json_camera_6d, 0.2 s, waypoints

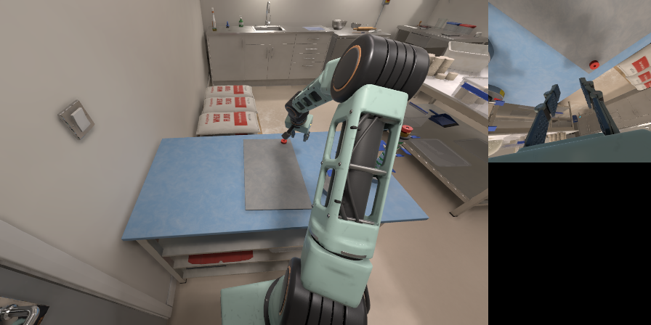R 266 -129 874, 29 24 93, -86 -36 37, 47. Base. Camera 680, 0 -71 -71
{"arm": {"position": [0.266, -0.129, 0.874], "rotation": [-0.423, 0.901, -0.100, -0.857, -0.362, 0.366], "gripper": 0.047}, "base": [0.000, 0.000, 0.000]}

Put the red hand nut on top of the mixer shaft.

{"arm": {"position": [0.253, -0.132, 0.920], "rotation": [-0.311, 0.941, -0.134, -0.927, -0.269, 0.261], "gripper": 0.047}, "base": [0.000, 0.000, 0.000]}
